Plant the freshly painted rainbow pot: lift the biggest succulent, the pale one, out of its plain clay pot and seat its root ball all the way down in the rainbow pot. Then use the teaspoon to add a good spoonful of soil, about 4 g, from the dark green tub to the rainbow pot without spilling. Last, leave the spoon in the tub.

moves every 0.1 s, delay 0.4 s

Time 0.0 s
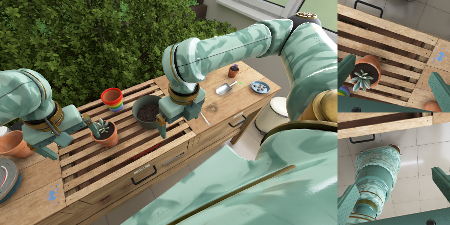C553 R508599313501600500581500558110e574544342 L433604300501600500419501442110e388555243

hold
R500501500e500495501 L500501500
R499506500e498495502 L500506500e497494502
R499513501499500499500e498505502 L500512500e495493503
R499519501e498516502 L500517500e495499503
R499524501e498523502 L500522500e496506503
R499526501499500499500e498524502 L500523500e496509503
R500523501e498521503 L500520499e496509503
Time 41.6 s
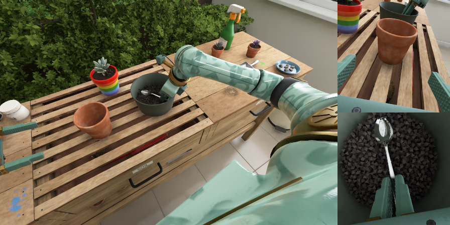C553 R493615357461590518541500591007e583576326 L405600305578527556558501418110e386580205

hold
hold
hold
hold
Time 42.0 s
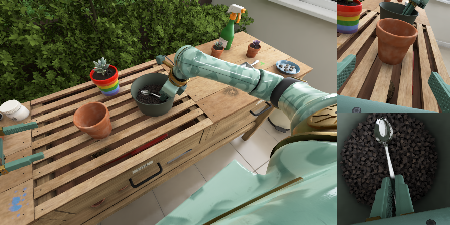C553 R493615357461590517541500591007e583576326 L405600305578527556558501418110e387580205

hold
hold
hold
hold
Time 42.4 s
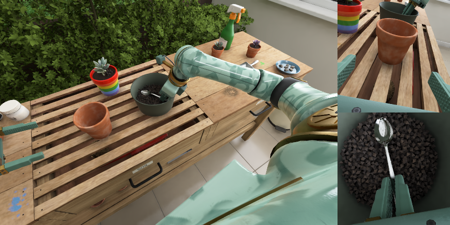C553 R493615357461590517541500591007e583576326 L405600305578527556558501418110e387580205

hold
hold
R500500500501500500519
hold
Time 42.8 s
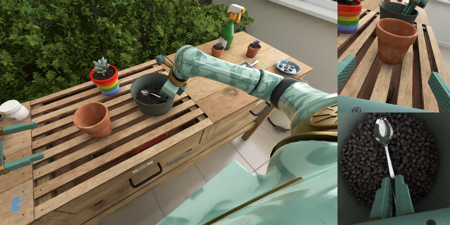C553 R493615357461590517541500591007e583576326 L405600305578527556558501418110e387580205

hold
hold
R501498500
R501495500
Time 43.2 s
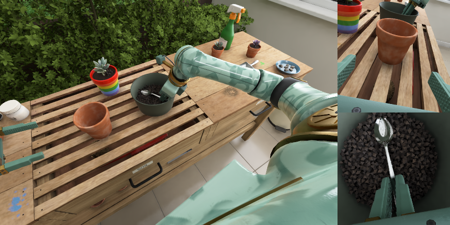C553 R493615357461590518541500591021e583576326 L405600305578527556558501418110e386580205

R500488499
R500480499
R500470500
R500462500
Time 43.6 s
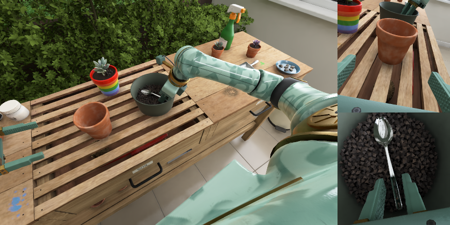C553 R493615357461590518541500591026e583576326 L405600305578527556558501418110e387580205

R501454499
R504450497
R508452496
R511457495499500501500e505479505
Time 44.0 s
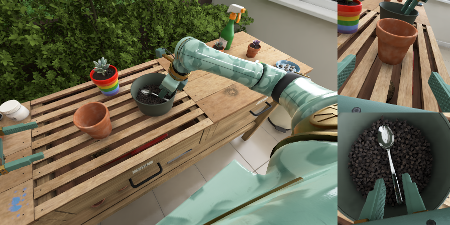C553 R493607357461590518542500591026e583573328 L405600305578527556558501418110e386580205

R511466494499500501540
R508477496500500500540
R505487498500500499540
R502495499500500500540
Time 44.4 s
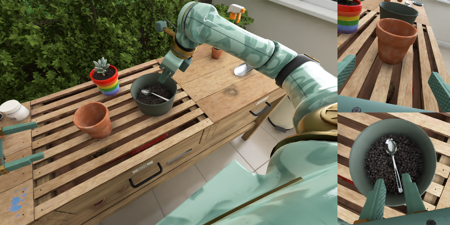C553 R495586356461590519542499591026e583562333 L405600305578527556558501418110e387580205

R501499499500500500540
R501500499500500500512
hold
hold
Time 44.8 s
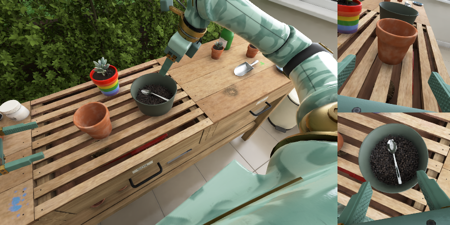C553 R498575355461590518542500591068e585556334 L405600305578527556558501418110e387580206

hold
hold
hold
hold
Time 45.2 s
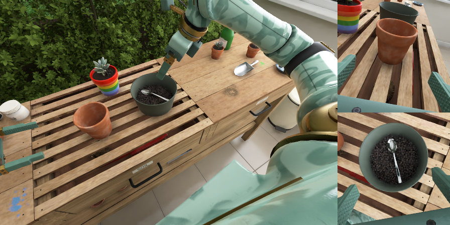C553 R499575354460590518542500591110e585556334 L405600305578527556558501418110e387580205

hold
hold
hold
hold
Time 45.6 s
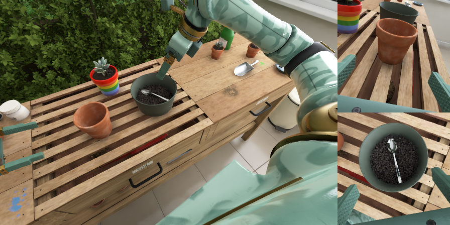C553 R499575354460590518542500591110e585556334 L405600305578527556558501418110e387580205

hold
hold
hold
hold
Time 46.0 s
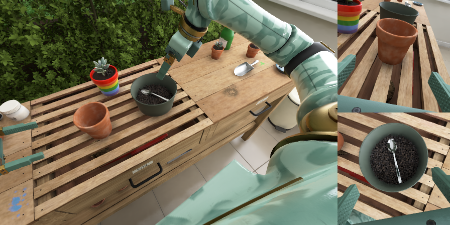C553 R499575354460590518542500591110e585556334 L405600305578527556558501418110e387580205

done
